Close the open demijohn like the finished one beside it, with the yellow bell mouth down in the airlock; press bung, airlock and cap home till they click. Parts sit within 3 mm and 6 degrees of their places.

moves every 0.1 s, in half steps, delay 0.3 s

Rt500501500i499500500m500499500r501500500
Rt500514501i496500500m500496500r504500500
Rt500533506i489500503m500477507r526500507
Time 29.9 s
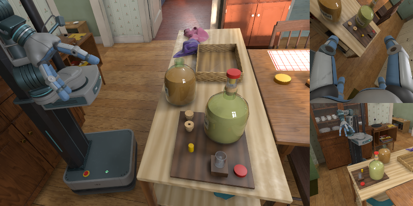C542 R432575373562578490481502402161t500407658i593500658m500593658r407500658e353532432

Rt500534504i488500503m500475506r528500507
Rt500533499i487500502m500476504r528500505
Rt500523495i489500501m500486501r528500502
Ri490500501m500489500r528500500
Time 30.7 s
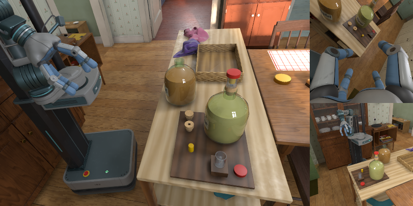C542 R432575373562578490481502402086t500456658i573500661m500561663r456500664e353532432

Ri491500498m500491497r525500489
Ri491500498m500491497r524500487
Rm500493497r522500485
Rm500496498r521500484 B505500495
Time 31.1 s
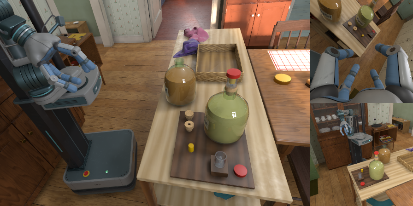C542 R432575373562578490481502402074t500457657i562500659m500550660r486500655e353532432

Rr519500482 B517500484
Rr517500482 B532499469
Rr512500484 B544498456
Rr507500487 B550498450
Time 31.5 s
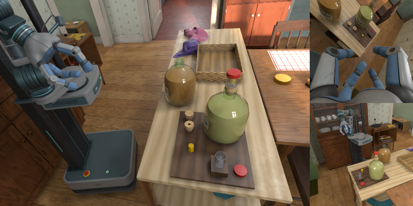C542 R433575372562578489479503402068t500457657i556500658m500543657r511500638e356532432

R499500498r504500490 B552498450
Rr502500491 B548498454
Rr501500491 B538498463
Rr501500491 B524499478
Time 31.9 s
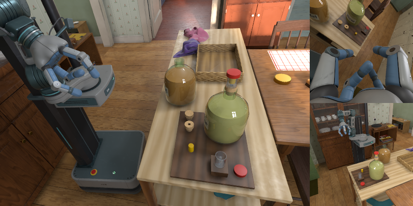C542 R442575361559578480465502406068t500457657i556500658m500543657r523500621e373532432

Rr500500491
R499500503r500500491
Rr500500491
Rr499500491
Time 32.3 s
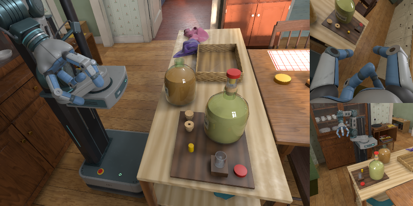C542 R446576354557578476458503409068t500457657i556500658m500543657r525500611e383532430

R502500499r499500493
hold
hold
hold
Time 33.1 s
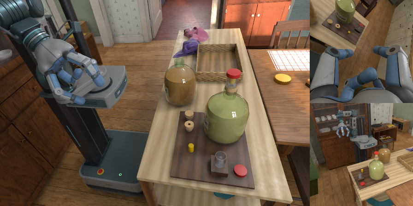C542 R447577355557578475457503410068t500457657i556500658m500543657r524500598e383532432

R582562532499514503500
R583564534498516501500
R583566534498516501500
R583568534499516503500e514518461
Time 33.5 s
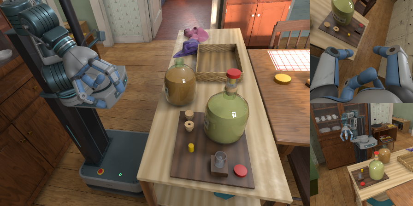C542 R462588360554579471450503414068t500457657i556500658m500543657r524500598e383537435

R577564532499516503500e525508453
R572560531500514500500e532492434
R571560533500514500500e548470410
R575566536498516501500e581460413
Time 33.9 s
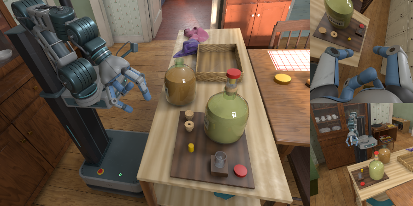C542 R479602367549580465440502420068t500457657i556500658m500543657r524500598e386540429

R579572540498516501500e614462442
R580574542498516501500e635470469
R576572547500516500500e646482490
R573574550500514500500e647496510
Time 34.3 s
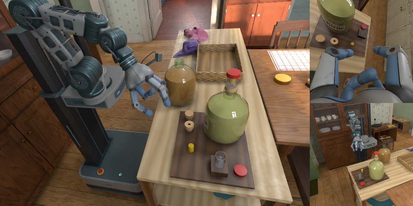C542 R494616374544580460432501427068t500457657i556500658m500543657r524500598e402533413

R568574550500514500500e639512525
R565576548500516500500e631524536
R555572541500514500500
R543568536500512500500
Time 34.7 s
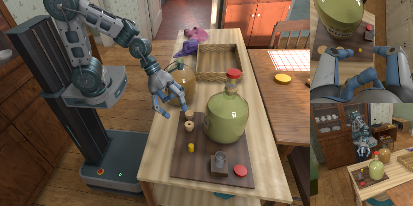C542 R509632384539580455424500435068t500457657i556500658m500543657r524500598e433532414

R532562528500512500500
R522556520500510500500
R513546511502508499500
R505536504502506499500
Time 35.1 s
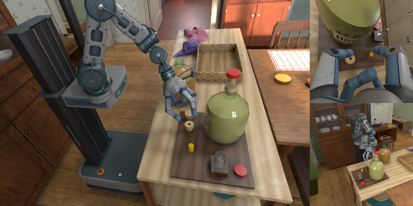C542 R519647391533581451417500444068t500457657i556500658m500543657r524500598e455538422

R501524502
R501510502
hold
hold
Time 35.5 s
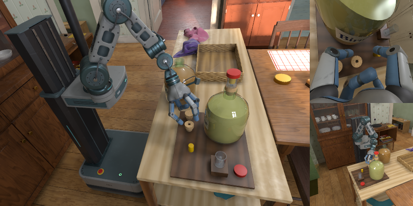C542 R521655393531581450415500447068t500457657i556500658m500543657r524500598e464543426

R500502500
R501516497
R501532497
R504538498
R502534499
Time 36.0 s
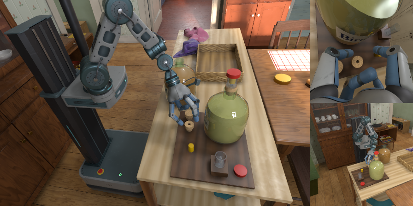C542 R521656393531581450415500447068t500457657i556500658m500543657r524500598e465544426

R500526500
R500518500500500500500
R500510500
hold
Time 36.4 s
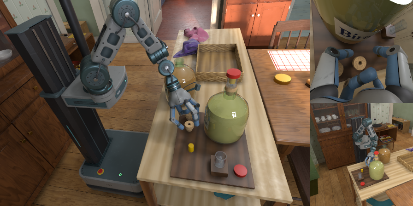C542 R521663393531581450415500447068t500457657i556500658m500543657r524500598e470548427

R499500498
hold
Rt500511500m500489500
Rt500517500m500486501
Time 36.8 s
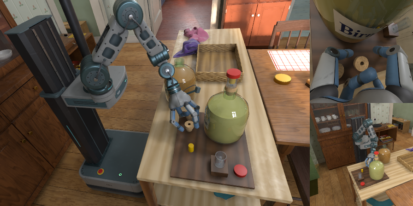C542 R521665393531581450415500447068t500457657i556500658m500543657r524500598e471549427

Rm500486500
Rm500490500
hold
Rt500503500m500492499
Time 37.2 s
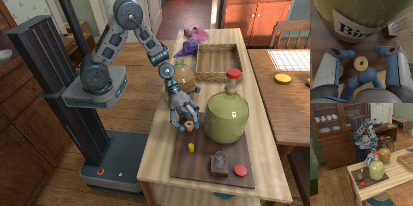C542 R521665392531581450415500447046t500469658i556500658m500534658r524500598e471549427

Rt500504499m500489498
Rt500506499m500487497
Rt500508497m500486495
Rt500510496m500485493
Rt500511495
hold
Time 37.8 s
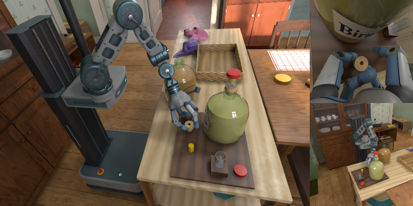C542 R521665392531581450415500447037t500472658i556500658m500527659r524500598e471549427

hold
R498482501500498500500
R499460503500494500500
R495438507500486500500
R489426514500478500500
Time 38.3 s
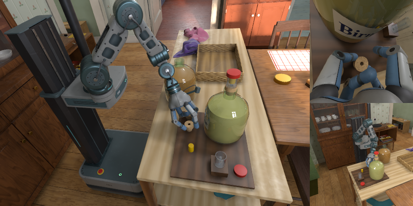C542 R521665392531581450415500447036t500473657i556500658m500528659r524500598e471549427

R487416527500474500500
R484410540500472500500
R486412552501470502500
R486416556499468503500
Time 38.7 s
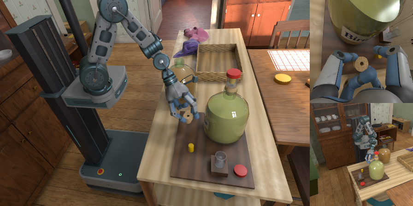C542 R519648396539581455424501435036t500473657i556500658m500528659r524500598e455538423

R487418563498468501500
R487422567500466500500
R489428571501466502500
R487432572501464502500
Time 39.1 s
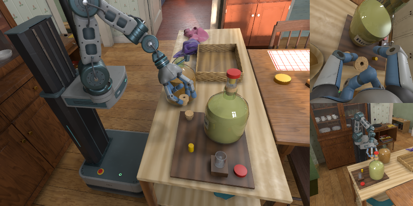C542 R516630408548581465441500419036t500473657i556500658m500528659r524500598e434531418

R482438574501464502500e450500472
R475442574500464500500
R467450571500466500500
R467458571501468502500
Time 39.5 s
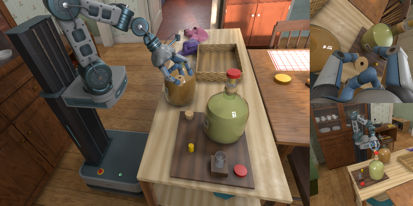C542 R513615424555581479464500407036t500473657i556500658m500528659r524500598e421531410

R469470567501472502500
R471478562501474502500
R479488556501478502500
R486494548500482500500
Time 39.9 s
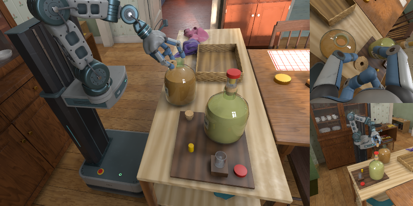C542 R506606439558581492487500401036t500473657i556500658m500528659r524500598e416532403

R492500538500486500500
R496502527501490502500
hold
R500500504
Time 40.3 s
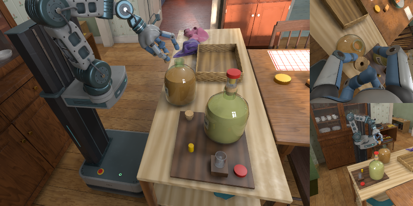C542 R503604449559581500501500400036t500473657i556500658m500528659r524500598e418532401

hold
hold
R521498505
R542498512
R554500517499500498500
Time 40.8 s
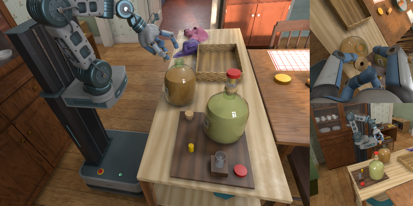C542 R502604451558581502503500400036t500473657i556500658m500528659r524500598e418532402

R554500517
R545504513499500498500
R534510509
R519514506
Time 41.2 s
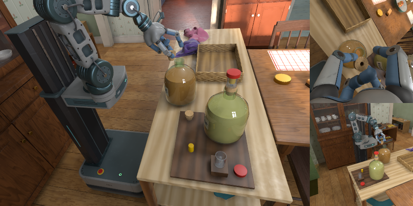C542 R511604454558581501503500400036t500473657i556500658m500528659r524500598e424531409

R508512503
R502508499
hold
hold
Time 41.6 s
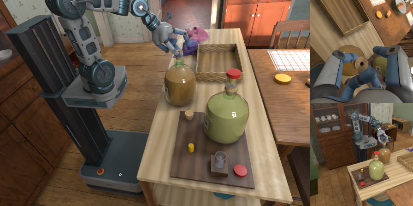C542 R517607455558581501503499400036t500473657i556500658m500528659r524500598e427531413

hold
R500502500
R500506500
R500510500498500501500
R500512500
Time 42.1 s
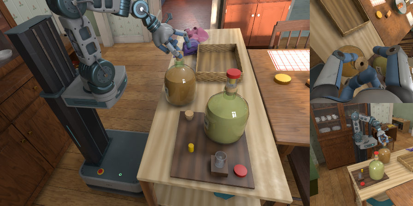C542 R518607455559581501503499400036t500473657i556500658m500528659r524500598e428531413

R501512502
R501512502
R500510500
R498510501
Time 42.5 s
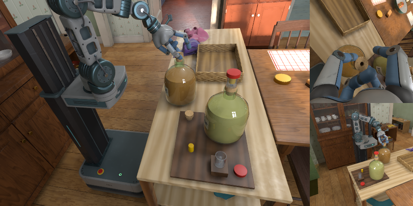C542 R518609455558581500503498400036t500473657i556500658m500528659r524500598e428531414

R499510498
R500512500
R500510500
R500504500
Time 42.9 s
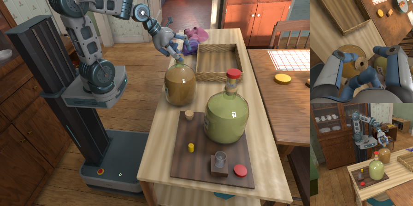C542 R518612456558581500503499400036t500473657i556500658m500528659r524500598e429531415

Rt500500501m500497499
Rm500495498
Rm500493497
Rt500481498m500513499
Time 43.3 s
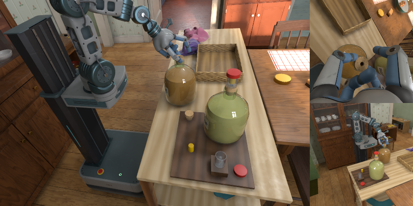C542 R518613455559581500503499400037t500473658i556500658m500529659r524500598e429531415

Rt500482496m500512499
Rt500481495m500512498
Rt500495499m500509500
Rt500502502m500503500
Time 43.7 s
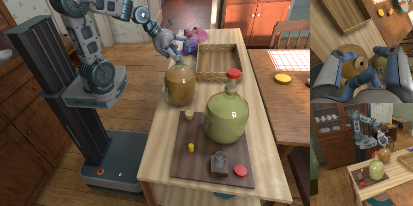C542 R518613455558581500503499400057t500459657i556500658m500536658r524500598e429531415

Rt500506503m500501501
hold
Rm500499500
Rm500499500
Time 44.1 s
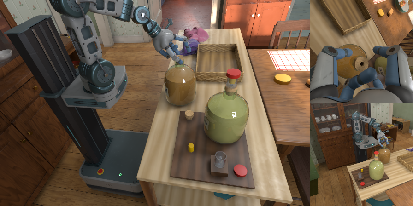C542 R518613455558581500503499400068t500456657i556500658m500542657r524500598e429531415

Rt500501500
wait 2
R500486496
R499472489
R500468473502500499500
R499476458
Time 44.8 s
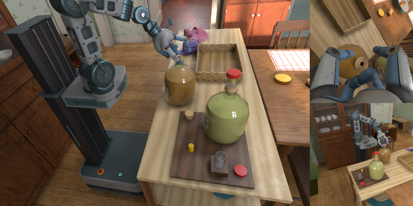C542 R518613455558581500503498400064t500459657i556500658m500541658r524500598e429531415

R499488454
R500502460
R499516476
R500526491501500502500
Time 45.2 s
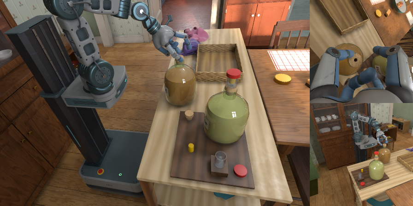C542 R517607449559581501503499400064t500459657i556500658m500541658r524500598e423531411

R500526500
R498524501
R499532498t500497502
R501538497t500494503
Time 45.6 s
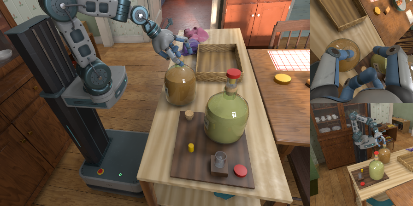C542 R518610445559581502503500400062t500460657i556500658m500541658r524500598e422531411

R500542496t500491504
R502546495492500506500t500487505
Rt500483506
Rt500479506
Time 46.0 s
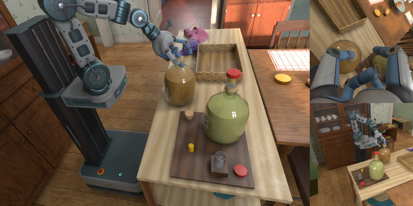C542 R517611445561579505503504400059t500463656i556500658m500541658r524500598e421531410

Rt500477506
R504546503t500476505
R505542504t500477504
R505522506t500478502
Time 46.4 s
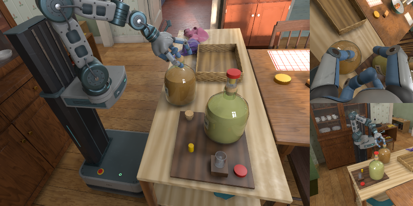C542 R517611444562578507503506400063t500460658i556500658m500541658r524500598e420531410

R505496506485500510500t500480500
R510468493486506507500t500484498
R512446471489516501500t500491497
R514464432493522499500t500508497
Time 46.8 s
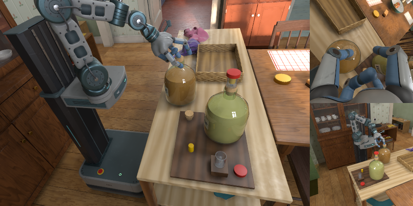C542 R517610443560579505502505400067t500455660i556500658m500541658r524500598e419531409

R518498399496522497500t500515499
R521518388498520496500t500514500
R518524390498516496500
R514526392498516496500t500504500
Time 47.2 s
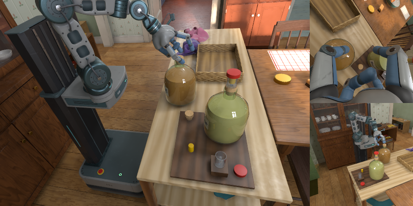C542 R520603433559580495492500400075t500447657i556500658m500541658r524500598e418531410

R514528392498516496500
R514528392498516496500
R514526392499516498500
R515524389499516498500
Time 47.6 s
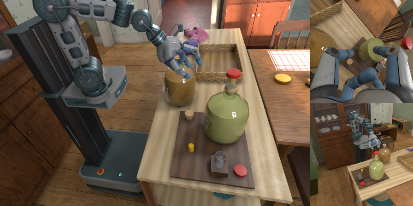C542 R523609409560579487479499402064t500458657i556500658m500541658r524500598e418531411

R516526391498516496500
R519528393498518496500
R523530396498518496500e549516468
R528536398498518496500
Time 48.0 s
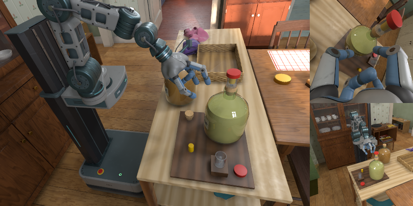C542 R527614385559578479467499405064t500459657i556500658m500541658r524500598e426531410

R530540401498516496500
R537546409498516496500
R538552417498518496500
R533556433498518496500
